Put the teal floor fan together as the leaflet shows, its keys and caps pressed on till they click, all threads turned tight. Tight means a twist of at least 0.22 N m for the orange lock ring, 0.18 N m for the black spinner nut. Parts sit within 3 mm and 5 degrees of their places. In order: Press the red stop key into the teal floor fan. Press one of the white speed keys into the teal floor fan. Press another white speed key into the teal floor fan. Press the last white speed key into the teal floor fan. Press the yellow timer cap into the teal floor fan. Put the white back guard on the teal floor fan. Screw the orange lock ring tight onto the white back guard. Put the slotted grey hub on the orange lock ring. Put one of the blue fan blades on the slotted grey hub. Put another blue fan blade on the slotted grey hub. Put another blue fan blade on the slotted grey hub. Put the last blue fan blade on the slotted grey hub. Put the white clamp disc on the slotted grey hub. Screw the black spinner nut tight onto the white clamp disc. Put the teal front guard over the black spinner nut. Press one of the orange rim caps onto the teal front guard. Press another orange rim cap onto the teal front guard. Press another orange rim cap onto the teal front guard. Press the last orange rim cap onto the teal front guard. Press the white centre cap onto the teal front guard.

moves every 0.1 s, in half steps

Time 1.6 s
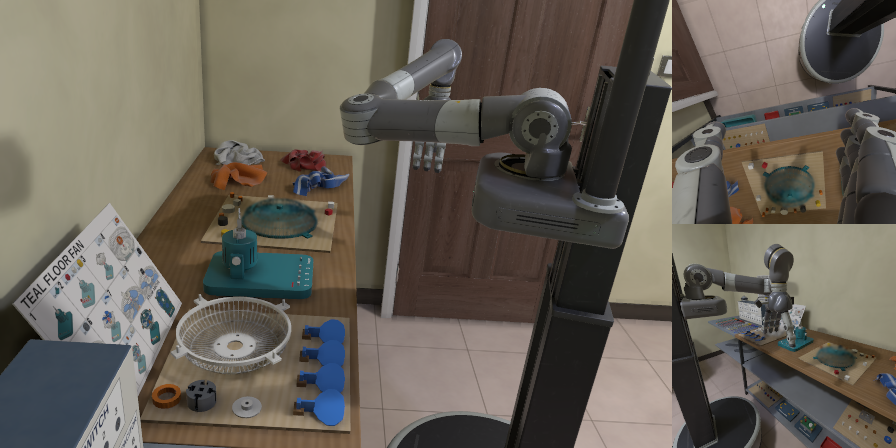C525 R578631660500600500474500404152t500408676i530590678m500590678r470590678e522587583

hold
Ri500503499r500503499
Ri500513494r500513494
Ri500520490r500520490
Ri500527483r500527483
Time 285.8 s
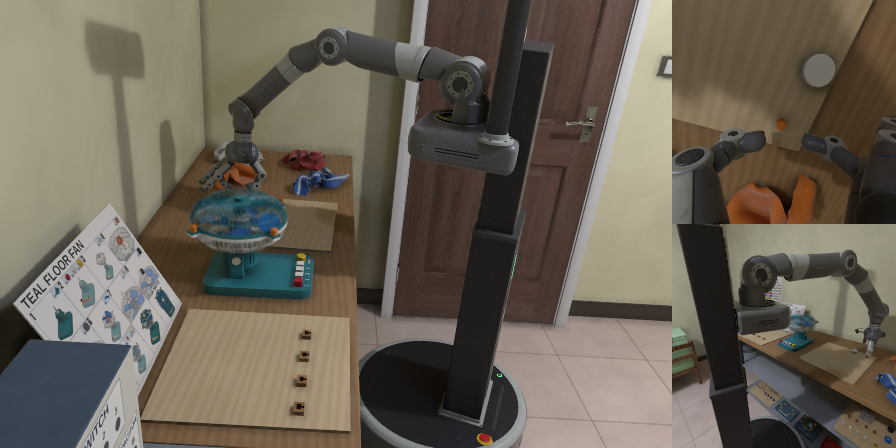C525 R427689717493600499403493476042t500466657i530623659m500532660r470625657e504561685

R500538496t500513500m500488500
R501542497
R500532500t500510500m500488500
R500522500t500507500m500494500
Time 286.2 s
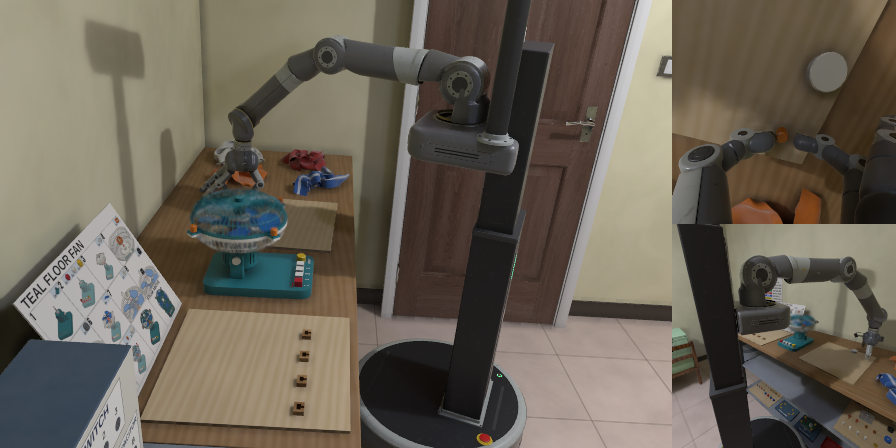C525 R427697716494600499403494475019t500478658i530622660m500520660r470625657e503568685

R500516500t500506500m500495500
Rt500496500m500499500
Rt500496499i500501499m500496498r500497502
Rt500498498i500497502m500494497r500493506
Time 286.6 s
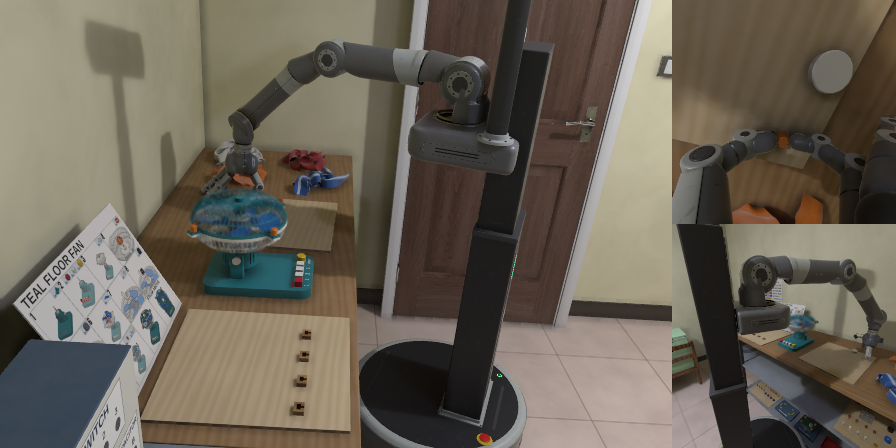C525 R427699716493600499403493475015t500478658i530622660m500516660r470624657e503569685

Rt500501498i500493505m500494497r500493506
Rt500504499i500492506m500493498r500492506
Rt500504499i500495503r500492506
Ri500499501r500492506
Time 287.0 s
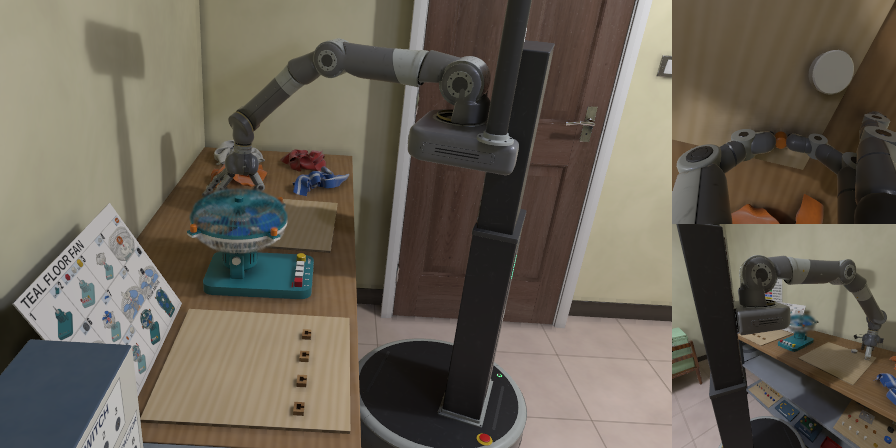C525 R427699716493600499403493475011t500478657i530608670m500513659r470615665e503569685

Rt500505499i500501499m500494498r500492505
Ri500502499r500492505
Rr500492505
R500498500m500493497r500492505
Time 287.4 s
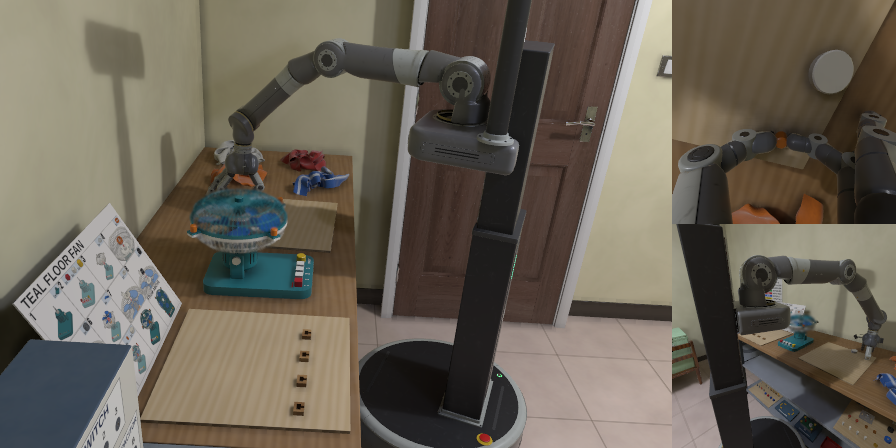C525 R427699716493600499403493475011t500479658i530606672m500513659r470605671e503569685

R500488500r500492504
R499474498498502501500
R499452487498510501500
R501436473500520500500r500497501
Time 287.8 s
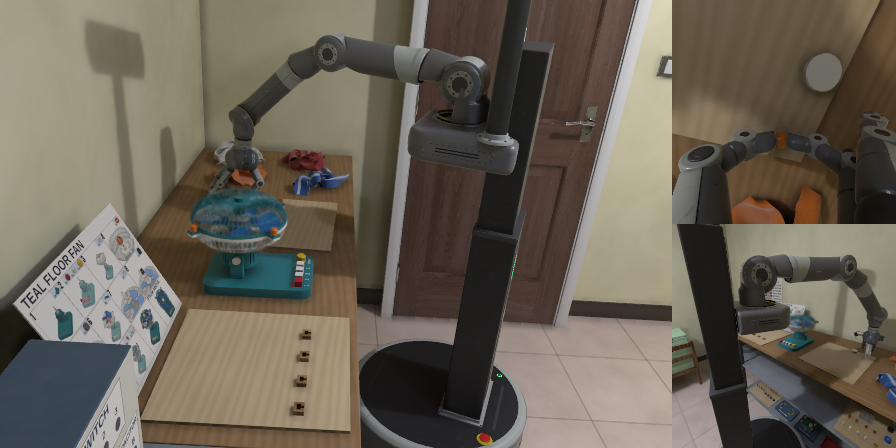C525 R427693715493600498403493479011t500479658i530607671m500513660r470597675e503563684

R499428441502542499500
R498430410499564498500
R495434396499576498500
R496438392501580497500
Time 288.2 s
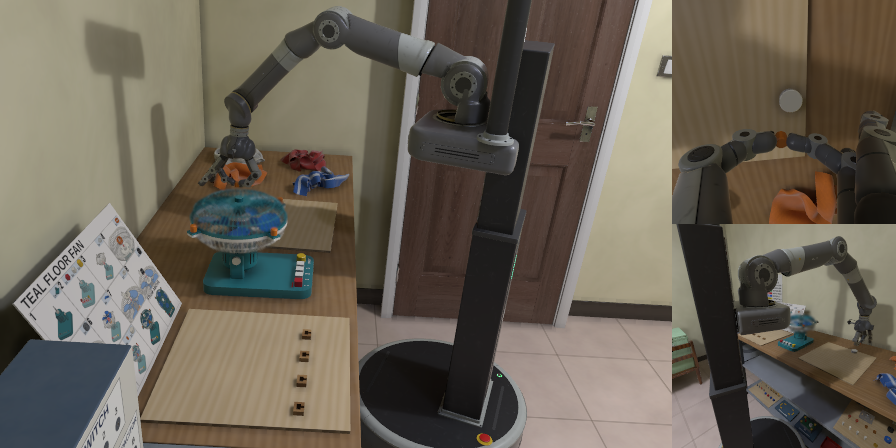C525 R426678698492600501403492523011t500479658i530607671m500513660r470595676e502545668

R497440389501580497500
R497440389499580498500e502460382
R496442392499580498500
R493442391499578498500
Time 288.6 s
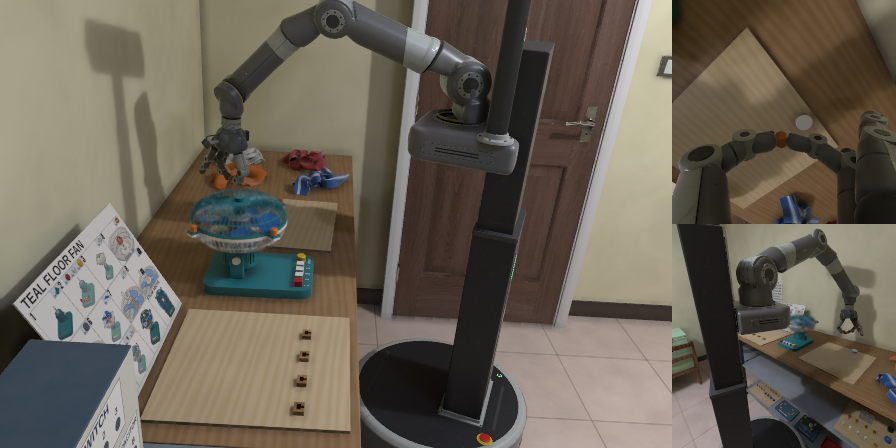C525 R426664674495600505435493576011t500479658i530607671m500513660r470595676e502535643

R495444390499578498500
R495444390501580497500
R497448389501580497500
R495456385500580500500
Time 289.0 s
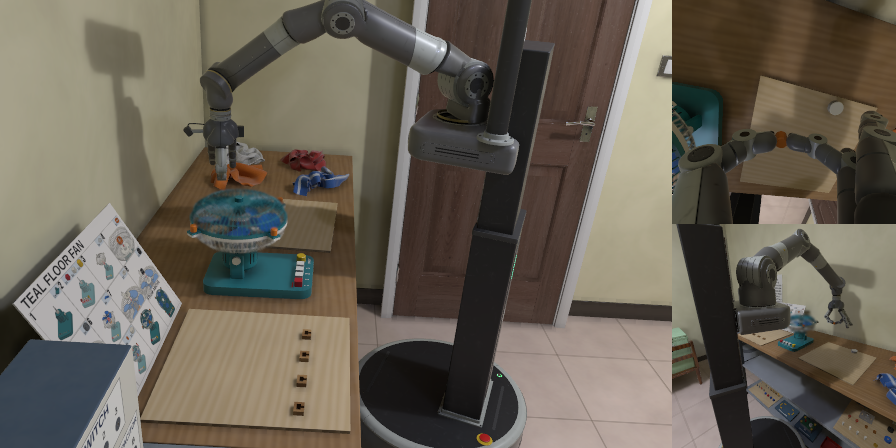C525 R425652649499600507492493599011t500479658i530607671m500513660r470595676e507532622

R494466384500582500500
R496476383499580498500
R495486394499570498500
R495496414499558498500
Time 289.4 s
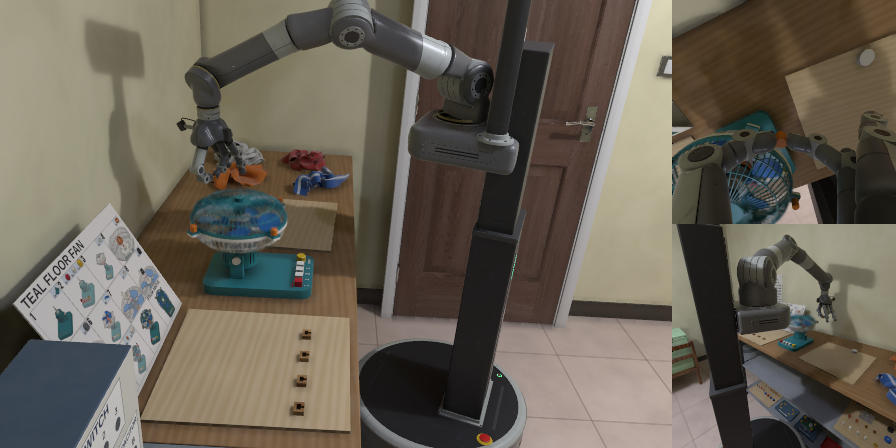C525 R424646626503600506544493590011t500479658i530607671m500513660r470595676e511537606

R497500437500542500500
R498500459500528500500
R501500478
R500500496500504500500
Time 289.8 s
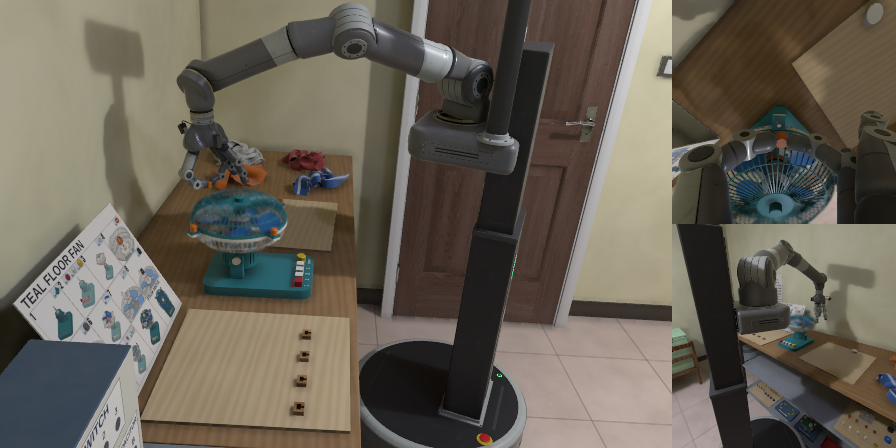C525 R423646613505600505568493573011t500479658i530607671m500513660r470595676e512541601

R498500501498500501500
hold
hold
R500514500
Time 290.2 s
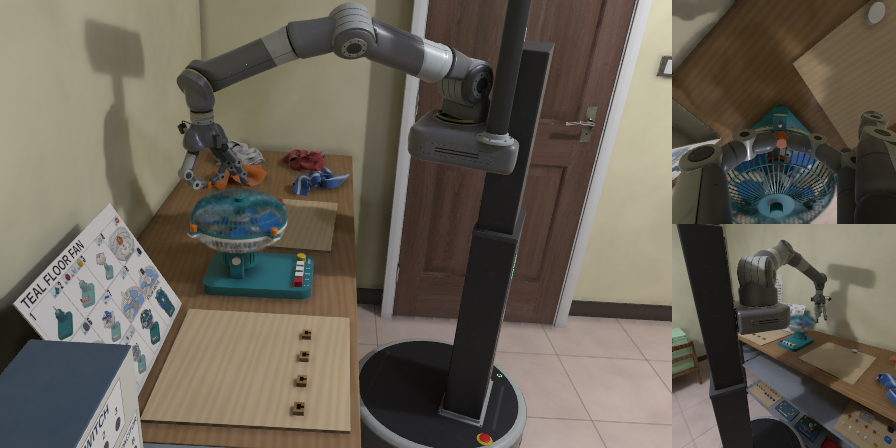C525 R423646613505600504568494573011t500479658i530607671m500513660r470595676e512541601

R499530503
R499530503
R498522501
R500514500
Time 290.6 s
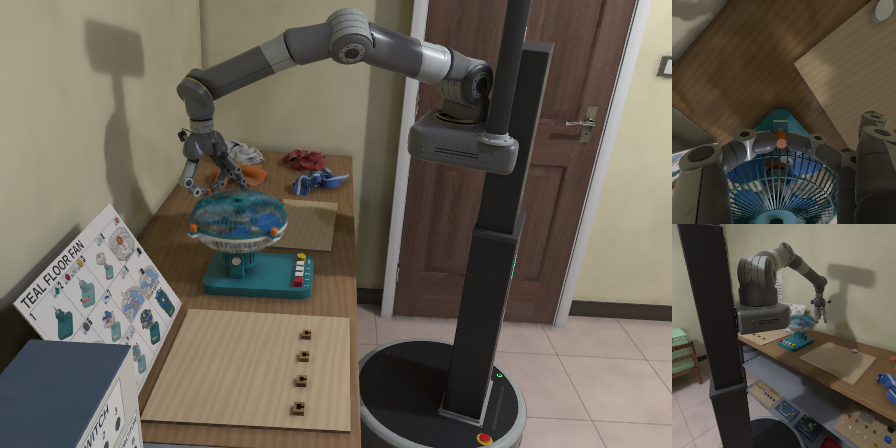C525 R423651614505600504568493573011t500479658i530607671m500513660r470595676e510544601

R500512500
R500510500
R501508502
hold
